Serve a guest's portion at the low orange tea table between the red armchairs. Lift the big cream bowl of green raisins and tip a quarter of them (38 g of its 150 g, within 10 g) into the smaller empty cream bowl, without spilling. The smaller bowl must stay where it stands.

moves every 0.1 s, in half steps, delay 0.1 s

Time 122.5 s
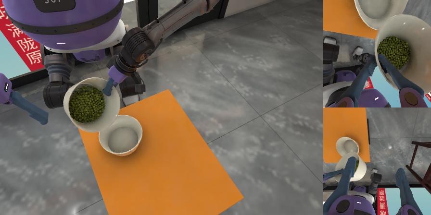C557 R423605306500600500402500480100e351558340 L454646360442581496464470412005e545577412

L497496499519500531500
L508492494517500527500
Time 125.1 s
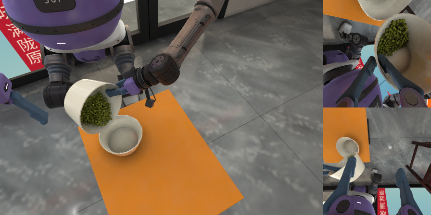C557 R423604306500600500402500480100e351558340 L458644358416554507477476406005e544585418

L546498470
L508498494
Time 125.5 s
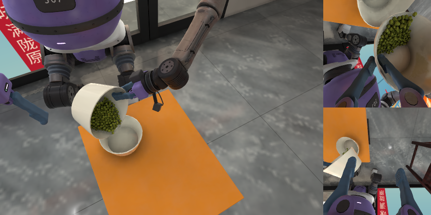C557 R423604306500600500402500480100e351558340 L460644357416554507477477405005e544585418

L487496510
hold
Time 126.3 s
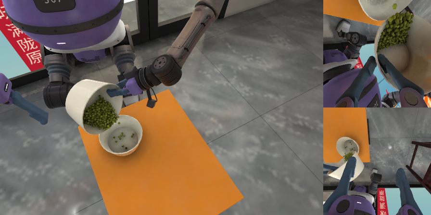C557 R423604306500600500402500480100e351558340 L458644358416554506477476406005e544585418

hold
hold
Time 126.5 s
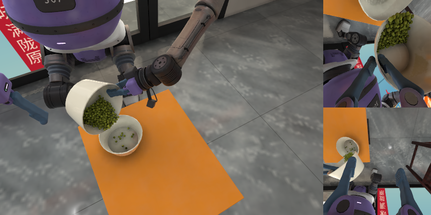C557 R423604306500600500402500480100e351558340 L458644358416554506477476406005e544585418

hold
hold
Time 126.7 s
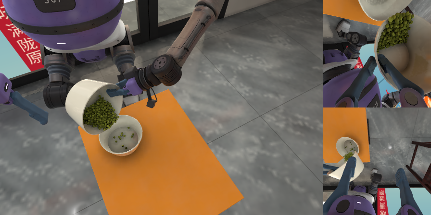C557 R423604306500600500402500480100e351558340 L458644358416554506477476406005e544585418

hold
hold
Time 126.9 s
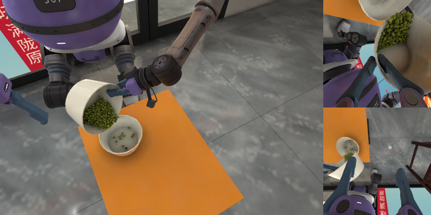C557 R423604306500600500402500480100e351558340 L458644358416554506477476406005e544585418

L528498480
L549498468e500490491
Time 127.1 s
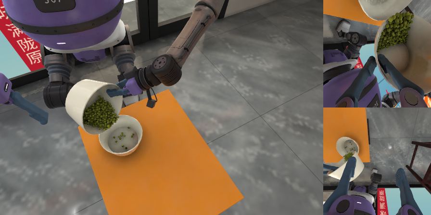C557 R423604306500600500402500480100e351558340 L460644357416554507477476406005e544585418

L512498492e502492495
L463498524e502502504
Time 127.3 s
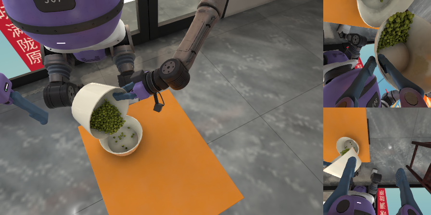C557 R423604306500600500402500480100e351558340 L463644355416554506477476406005e544584417

L461498525e500504504
Le499502503
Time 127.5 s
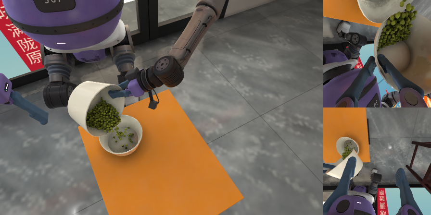C557 R423604306500600500402500480100e351558340 L458644358416554507477476406005e544584418

hold
hold
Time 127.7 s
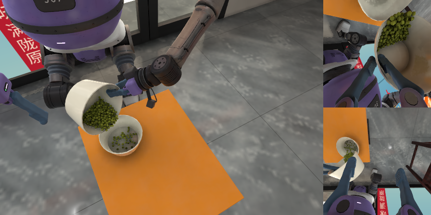C557 R423604306500600500402500480100e351558340 L458644358416554506477476406005e544584418

L501496502498500501500
hold
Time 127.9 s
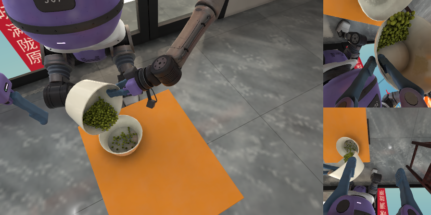C557 R423604306500600500402500480100e351558340 L458644358416554507477476406005e544584418

L500498500
hold
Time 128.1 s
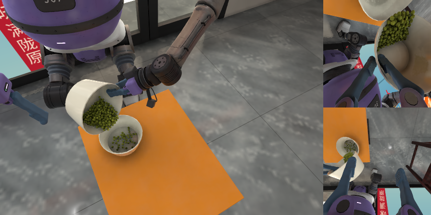C557 R423604306500600500402500480100e351558340 L458644358416554506477476406005e544584418

hold
hold
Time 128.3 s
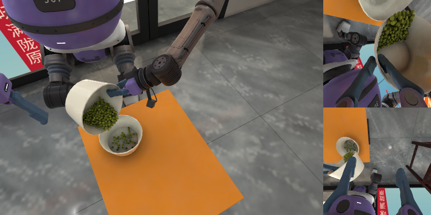C557 R423604306500600500402500480100e351558340 L458644358416554507477476406005e544584418

hold
L530496480
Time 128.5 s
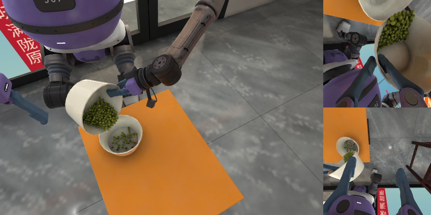C557 R423604306500600500402500480100e351558340 L458644358416554507477476406005e544584418

L551496468499500503500
L512496492
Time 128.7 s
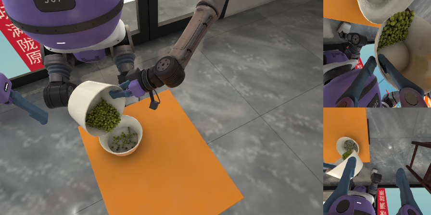C557 R423604306500600500402500480100e351558340 L462644355416554507477476406005e544584417

L461498525
L461498525
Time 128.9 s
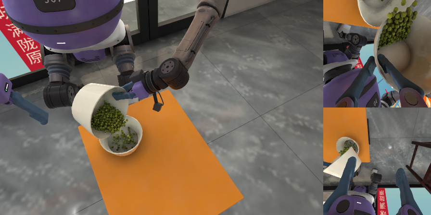C557 R423604306500600500402500480100e351558340 L460644357416554507477476405005e544584418

hold
hold
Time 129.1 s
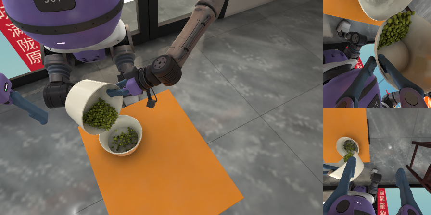C557 R423604306500600500402500480100e351558340 L458644358416554507477476406005e544585418

hold
hold
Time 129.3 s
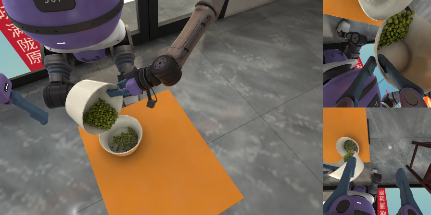C557 R423604306500600500402500480100e351558340 L458644358416554507477476406005e544585418

hold
hold
